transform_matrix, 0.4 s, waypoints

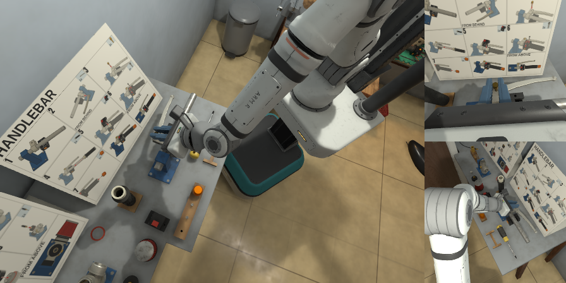R 613 -94 141, 47 -64 -61, -80 -60 1, 11. Camera 685 174 745, -30 -26 -92, -85 52 13
matrix: 0.377 -0.798 0.471 0.613 -0.482 -0.603 -0.636 -0.094 0.791 0.013 -0.611 0.141; gripper: 0.011

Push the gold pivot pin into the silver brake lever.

matrix: 0.378 -0.798 0.470 0.612 -0.482 -0.603 -0.636 -0.095 0.790 0.014 -0.612 0.148; gripper: 0.000
